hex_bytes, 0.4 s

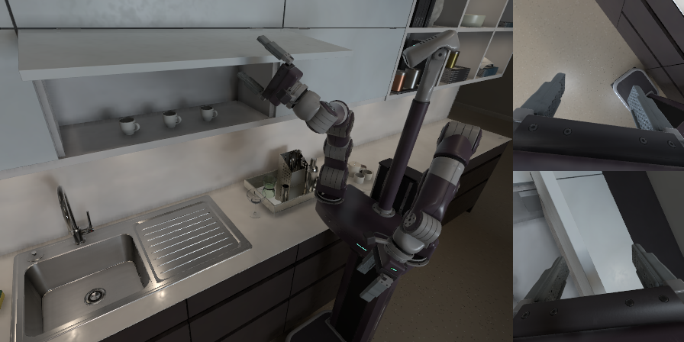R -2 131 763, -78 -50 38, 45 -86 -22, 94. L 337 662 538, -41 91 -1, 24 11 97, 94. Camera 1042, 3 51 86, 100 -5 0

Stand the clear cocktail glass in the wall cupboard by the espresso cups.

7E14415918F179792B0837F78037FA800800801000
